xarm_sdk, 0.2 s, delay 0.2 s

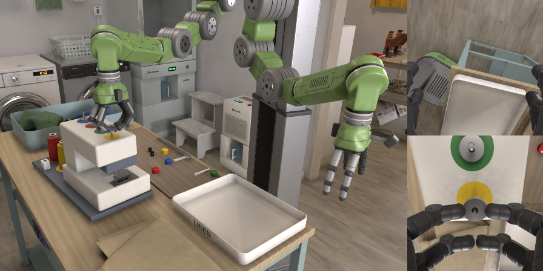R 551 190 1030, 0 0 -100, -92 -39 0, 19, tips 19 -17 131, 18 18 131, -18 8 127, -18 -9 127. L 47 587 997, 0 0 -100, 84 55 0, 126, tips 18 74 147, 18 -74 147, -18 -74 147, -18 74 147. Base. Camera 619 1169 1422, -31 -87 -39, -94 33 1
right.set_servo_cartesian([550.9, 190.3, 1029.5, 180.0, -0.1, -66.8])
right.set_gripper_position(128)
right.move_thumb(18.9, -17.1, 130.8)
right.move_index(18.4, 17.9, 130.7)
right.move_middle(-18.4, 8.1, 126.7)
right.move_ring(-18.4, -8.7, 126.9)
left.set_servo_cartesian([47.0, 587.3, 997.4, -179.9, 0.0, 123.2])
left.set_gripper_position(850)
left.move_thumb(18.4, 74.0, 146.6)
left.move_index(18.4, -74.1, 146.5)
left.move_middle(-18.4, -74.1, 146.5)
left.move_ring(-18.4, 74.1, 146.5)
base.move(0.0, 0.0, 0.0)

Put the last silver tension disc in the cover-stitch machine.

right.set_servo_cartesian([550.7, 190.8, 1014.2, 180.0, -0.1, -66.8])
right.set_gripper_position(27)
right.move_thumb(18.0, -11.2, 127.8)
right.move_index(19.4, 8.9, 126.7)
right.move_middle(-18.4, 8.8, 127.2)
right.move_ring(-18.4, -10.2, 127.9)
left.set_servo_cartesian([46.8, 587.1, 997.5, -180.0, 0.1, 123.2])
base.move(0.1, -0.1, 0.0)
